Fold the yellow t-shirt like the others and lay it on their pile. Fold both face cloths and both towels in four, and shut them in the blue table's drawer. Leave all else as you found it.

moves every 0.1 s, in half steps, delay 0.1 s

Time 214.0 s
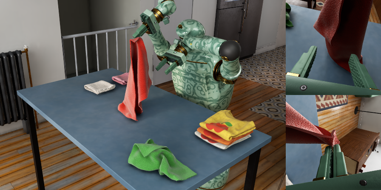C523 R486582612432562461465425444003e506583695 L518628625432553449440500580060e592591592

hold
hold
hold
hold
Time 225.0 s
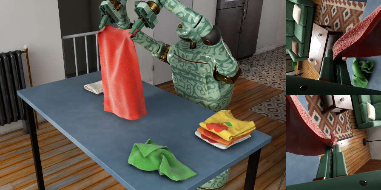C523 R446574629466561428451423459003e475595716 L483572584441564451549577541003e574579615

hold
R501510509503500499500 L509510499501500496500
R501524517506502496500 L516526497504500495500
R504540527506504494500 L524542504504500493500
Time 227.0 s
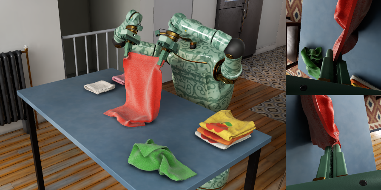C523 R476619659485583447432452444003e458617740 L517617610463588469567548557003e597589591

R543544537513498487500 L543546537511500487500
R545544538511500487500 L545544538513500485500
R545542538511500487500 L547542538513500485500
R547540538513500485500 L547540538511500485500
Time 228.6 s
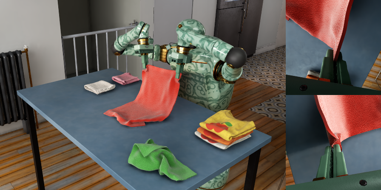C523 R499640678508594466425483436003e456628743 L540638629487599488575517564003e597597585

hold
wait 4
R500486500497500501500 L500486500499500502500
R499470497496500505500 L498468499499500504500
R497450497496500507500 L497448497496500507500
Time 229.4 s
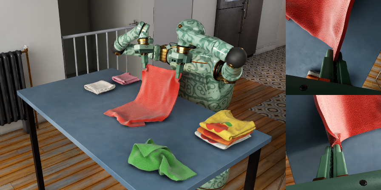C523 R499638678507593465425482436003e456626742 L540636629486598488575518563003e598596586

R493438496493502508500 L495436496493500508500
R493432496493500508500 L495432496493500508500
R494432494493500508500 L493430496491500508500e508472520
R494432494491500508500 L494430494491500508500e502476520
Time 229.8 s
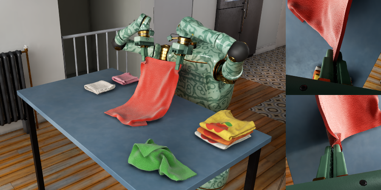C523 R497625677501592461426475437003e459616742 L539623628480597484574525562003e600589591

R494434494491500508500 L494432494493500508500
R493432496493500510500 L493430496493500510500
R496434494493500510500 L495432496491500510500e501476521
R497446495494500506500 L497444497493500508500
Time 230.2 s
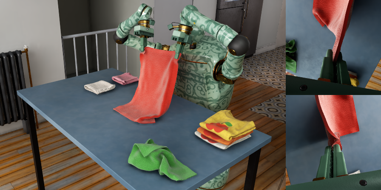C523 R496613676496590457428468439003e461608742 L537610627475595480572532561003e602584594

R495462496494502504500 L495462496496500505500
R496478499 L499478497
hold
hold
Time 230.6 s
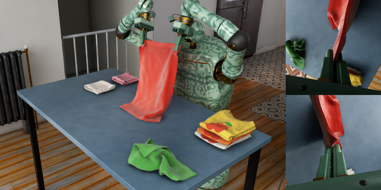C523 R495604675493588454429463441003e464602742 L537601626472593477571537560003e602581598

R502500501 L500500500
L499500502499500502500
hold
hold
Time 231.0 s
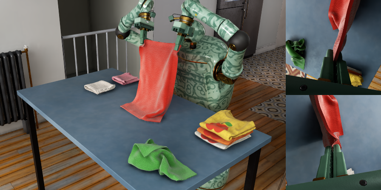C523 R495604675493588454429463441003e464602742 L536601626471593476571537560003e602581598

hold
hold
B497500500
B489500500
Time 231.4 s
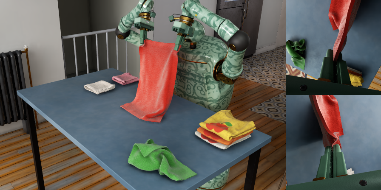C523 R495604675493588454429463440003e464602742 L536601626471593476571537560003e602581598

B476500500
L507496504497500501500 B462500500
B451500500
B443500501
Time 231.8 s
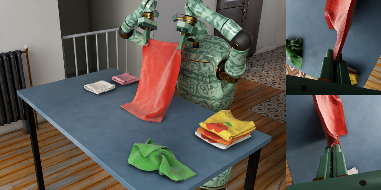C523 R504604682493588454429463440003e475602752 L546601634471593476571537560003e614581607

R502498501499500502500 B439500501
B438500500
B440500500
B446500500
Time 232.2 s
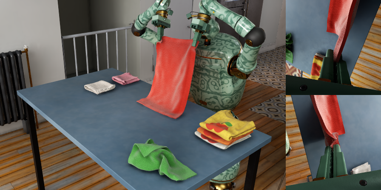C523 R525604699492588454429462440003e496602769 L566601651471593476571538560003e634581624

R500500500 B455500501
B466500501
B479499500
hold
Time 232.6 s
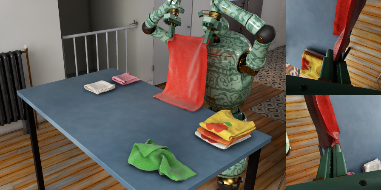C523 R539604711492588453429462440003e507602778 L580601662471593475571538560003e646581634

hold
hold
hold
hold
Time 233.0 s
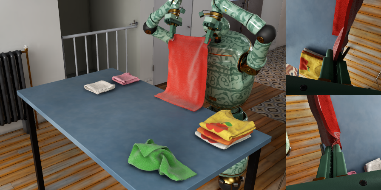C523 R539604711493588454429463440003e507602779 L580601662471593476571537560003e646581634

hold
hold
hold
hold
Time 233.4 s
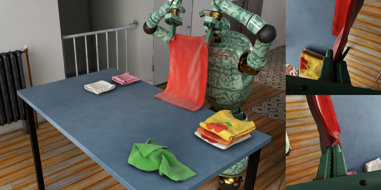C523 R539604711493588454429463440003e507602779 L580601663471593476571538560003e646581634

hold
hold
hold
hold
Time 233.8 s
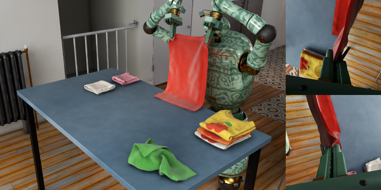C523 R539604711493588454429463440003e507602779 L580601663471593476571538560003e646581634

hold
hold
hold
hold
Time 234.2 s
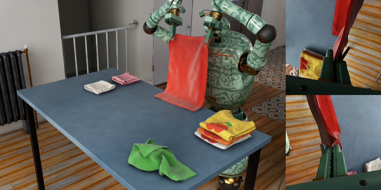C523 R539604711493588454429463440003e507602779 L580601663471593476571538560003e646581634

hold
hold
hold
hold
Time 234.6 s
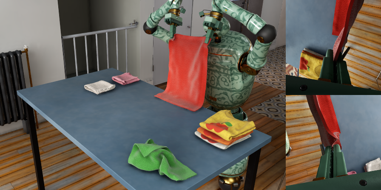C523 R539604711493588454429463440003e507602779 L580601663471593476571538560003e646581634

hold
hold
hold
hold
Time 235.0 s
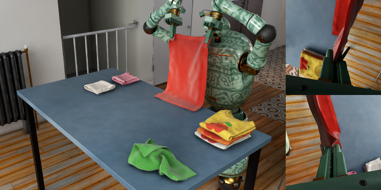C523 R539604711493588454429463440003e507602779 L580601663471593476571538560003e646581634

hold
hold
hold
hold
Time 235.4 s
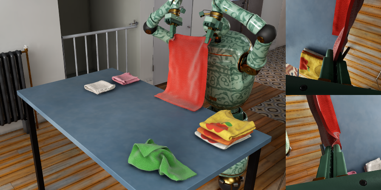C523 R539604711493588454429463440003e507602779 L580601663471593476571538560003e646581634

hold
hold
R500486500497500503500 L500486500497500503500
R498470499493500508500 L498472499493500508500
R498452499490500511500 L496454499489500513500
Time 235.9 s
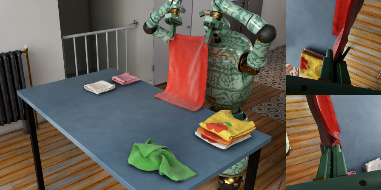C523 R539602711491588452430461441003e508600779 L580599662470592475570539559003e647580636

R496438499487500515500 L494442498486500517500e503484518
R497432497484500518500 L494438498486500518500e503484518
R497432497483500520500 L494436498484500518500e505484518
R498434499486500517500 L500434500486500517500e498486518
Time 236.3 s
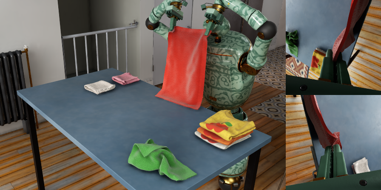C523 R538589710482581444435448445003e513593781 L579587662460585466565553555003e648576640

R501434504487500513500 L503436503489500515500e489490515
R504436506487500513500 L505438504487500515500e487492515
R507446504489500513500 L506446506487500513500e487492513
R509486505497502503500 L508486507497500503500
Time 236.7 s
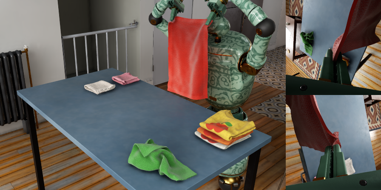C523 R538576711474574437441437450003e518586783 L579574662451577459559564550003e645574643

R506530506506502494500 L507530504507500492500
R503556503510500489500 L502556501510500489500
R503560503507498490500 L501560503507500490500
R505550504506500494500 L503550503506500494500
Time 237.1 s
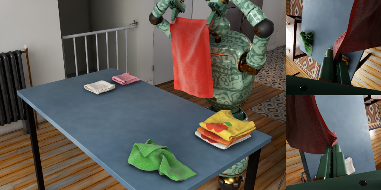C523 R539582712477577440438441448003e515591782 L580581663454580462561559552003e643578638

R503536503504500495500 L503534503504500495500
R502518501 L504518501
hold
hold
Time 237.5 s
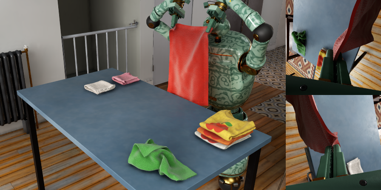C523 R539589712479578442437444447003e512594782 L580587663457583463563556553003e642580636

hold
R502500501
hold
hold
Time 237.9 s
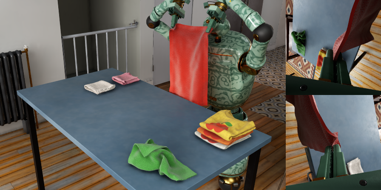C523 R540589712479579442436444447003e512594782 L580587663457583463563556553003e642580636

hold
hold
hold
hold
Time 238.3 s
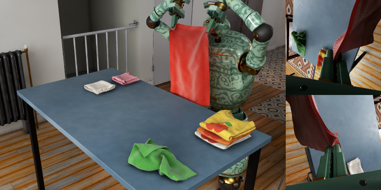C523 R540589712479579442437444447003e512594782 L580587663457583463563556553003e642580636

hold
hold
hold
hold
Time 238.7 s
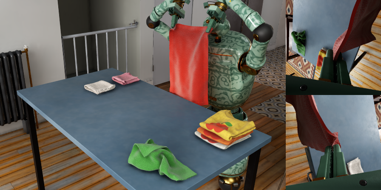C523 R540589712479579442437444447003e512594782 L580587663457583463563556553003e642580636

hold
hold
hold
hold
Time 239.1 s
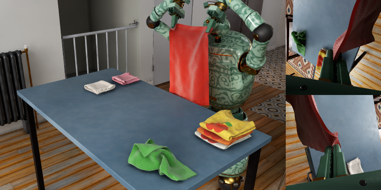C523 R540589712479579442437444447003e512594782 L580587663457583463563556553003e642580636

hold
hold
hold
hold
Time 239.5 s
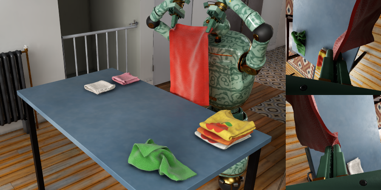C523 R540589712479579442437444447003e512594782 L580587663457583463563556553003e642580636

hold
hold
hold
hold
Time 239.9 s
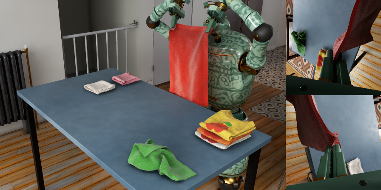C523 R540589712479579442437444447003e512594782 L580587663457583463563556553003e642580636

hold
hold
hold
hold
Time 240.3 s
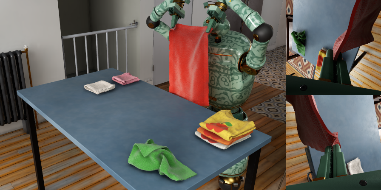C523 R540589712479579442437444447003e512594782 L580587663457583463563556553003e642580636

hold
hold
hold
hold
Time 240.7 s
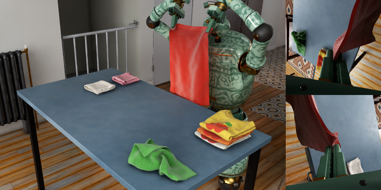C523 R540589712479579442437444447003e512594782 L580587663457583463563556553003e642580636

hold
hold
hold
hold
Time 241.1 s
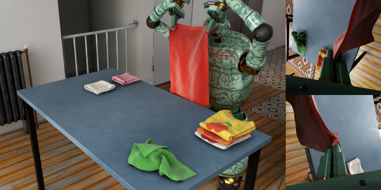C523 R540589712479579442437444447003e512594782 L580587663457583463563556553003e642580636

hold
hold
hold
hold
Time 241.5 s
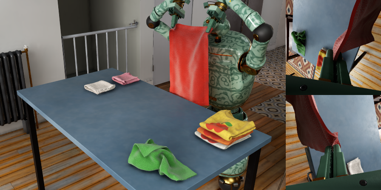C523 R540589712479579442437444447003e512594782 L580587663457583463563556553003e642580636

hold
hold
hold
hold
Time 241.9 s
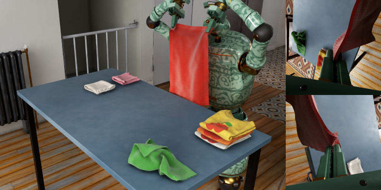C523 R540589712479579442437444447003e512594782 L580587663457583463563556553003e642580636

hold
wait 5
R498506499503500499500 L498512499503500499500
R495516496504500495500 L495526496506500496500e497512489
R485526489506500494500 L485540487506500494500e495518484
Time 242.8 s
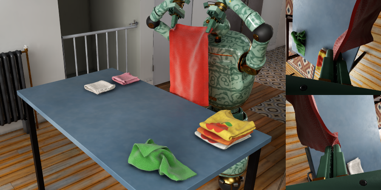C523 R539590712480579443436445446003e512595782 L580589663458583464564555554003e642582635

R476532482506500494500 L477548480506500494500
R470534476506500494500 L472548476506500494500
R466534474504500495500 L467546472506500494500
R464534474503500497500 L466542470
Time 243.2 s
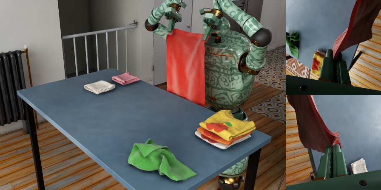C523 R534597707484583446434451444003e509600780 L575599659462587468566550556003e638588630

R463534471 L464540469501500498500
R462532469 L462536469
R460530466497500503500 L460532466497500503500
R459528466 L459528466496500505500
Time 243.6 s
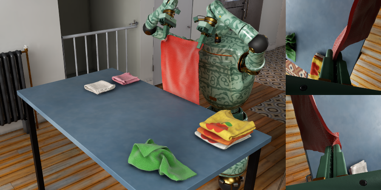C523 R525604701485583447433452443003e506606777 L566608652463588469567548556003e634594626

R457526465496500505500 L457528463
R455526462496500505500 L455526462499500504500
R455526462497500503500 L457524463496500505500e478532489
R457526463497500503500 L457522463
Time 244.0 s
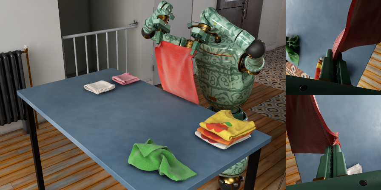C523 R517610694482582445435449444003e504610776 L558613644461586467566551556003e631598624

R457524463497502503500 L455522462497500503500
R457524463497502503500 L455520464496500505500
R457522463494500504500 L455522464
R455522462494500504500 L455520462496500505500
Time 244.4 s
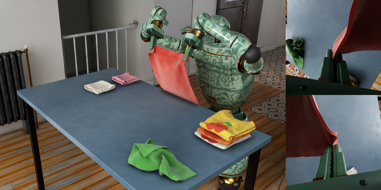C523 R506616684481580444435446446003e503616771 L547619635459584465564554554003e625605623

R453522462496500505500 L453520462496500507500
R453520462496500507500 L456520461496500507500
R455520462494500506500 L456518461496500507500e485518500
R455518462494500506500 L453518462494500506500e482516503
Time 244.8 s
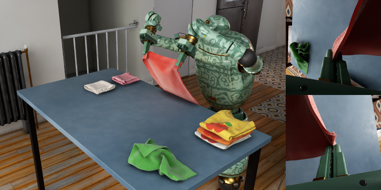C523 R495621676478578441438442447003e502620767 L537624626456582463562558553003e621610623

R453518462494500506500 L453516462494500506500e480518504
R453518462494500506500 L453516462496500507500e480520504
R454516460494500506500 L452516461496500507500
R452514459496502507500 L452516461494500506500e478510510
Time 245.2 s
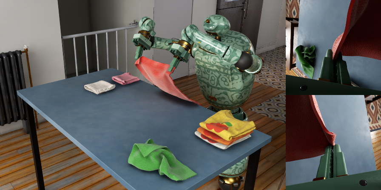C523 R487625668475575438440438449003e502623763 L528628619453579460560561551003e618613624

R455512462496502507500 L455512462493500508500e482506509
R464508469494500506500 L464508469e482510509
R474504477494500504500 L473506479496500505500
R487500489497500503500 L487500489
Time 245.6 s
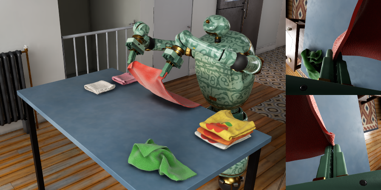C523 R477628660472572436442435451003e504625757 L518631611450576458558565549003e613615626

R498498499
hold
hold
hold
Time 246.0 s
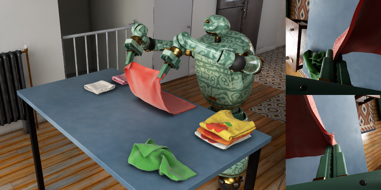C523 R475628659471571435443433452003e504626756 L516631609449575457557567548003e612615627

hold
hold
hold
hold
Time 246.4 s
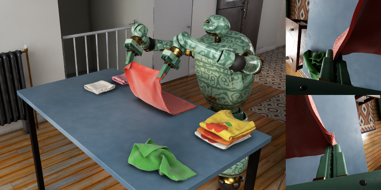C523 R475629659471571435443433452003e504625756 L516631609449575457557567548003e612615626

hold
hold
hold
hold
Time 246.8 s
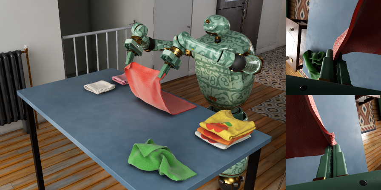C523 R475629659471571435443433452003e504625756 L516631609449575457557567548003e612615626

hold
hold
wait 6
R489498490499500502500 L492498493497500503500
R477498480497500503500 L483498486496500505500
